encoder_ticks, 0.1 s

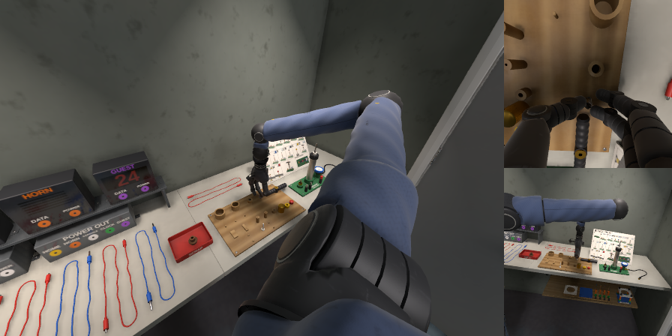R joints 25 99 -43 111 -70 1 128, 470 -734 35, 1 -1 -100, 93 -37 1, 10, tips 0 -14 174, 15 23 178, -15 14 174. Torso joints 655. Base. Head -57 33. Camera 101 -85 701, 45 -70 -55, -84 -54 0
2328,3175,1562,3307,1249,2056,3499,10,0,-14,174,15,23,178,-15,14,174,655,0,0,2048,1395,2425

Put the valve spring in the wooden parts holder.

2329,3175,1562,3306,1249,2056,3499,0,0,-12,173,15,22,178,-15,11,172,655,0,0,2048,1396,2425
